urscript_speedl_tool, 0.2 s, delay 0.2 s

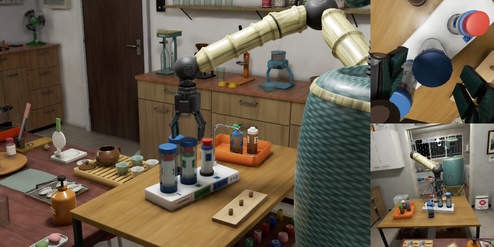R 5 507 1520, 1 100 0, 96 -1 -29, 79. Base. Camera 1616, 0 29 96, 100 1 0

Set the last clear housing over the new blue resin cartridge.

speedl(in_tool([0.073, -0.031, -0.021, 0.01, 0.01, -1.81]), a=5)
rq_move(76)
set_base([0.000, 0.000, 0.00])
